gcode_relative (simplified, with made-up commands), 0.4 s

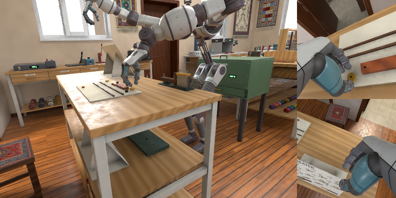R 854 -383 1299, -51 19 -84, 86 11 -50, 30, tips 21 33 153, 30 83 154, 6 83 154. L 829 445 872, -1 -1 -100, -91 -40 1, 29, tips 21 -33 153, 33 -83 155, 9 -83 154. Camera 1108 1272 1034, -39 -88 -29, -91 42 -4

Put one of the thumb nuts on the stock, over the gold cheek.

T1 G91 G1 X0.0 Y0.1 Z0.0 A0.0 B0.0 C0.0 S29.4
T2 G91 G1 X-0.1 Y0.0 Z-16.1 A0.0 B0.0 C0.9 S29.7
